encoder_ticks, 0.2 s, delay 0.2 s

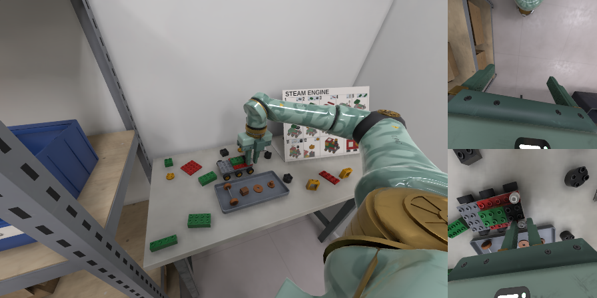R joints 100 81 -83 111 -127 113 15, 459 -431 56, -1 0 -100, -39 -92 0, 20. L joints 75 140 -54 139 147 -99 95, 225 463 152, 0 -1 -100, -86 50 0, 110. Torso joints 182. Base. Head -42 36. Camera 205 -58 430, 60 -54 -59, -67 -74 0
3191,2974,1106,3307,603,3328,2221,20,2904,3637,1433,3626,3717,925,3124,110,182,0,0,2048,1570,2457

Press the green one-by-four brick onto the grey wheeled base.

3201,2973,1112,3307,601,3349,2211,29,2904,3637,1433,3626,3718,925,3123,110,182,0,0,2048,1570,2456
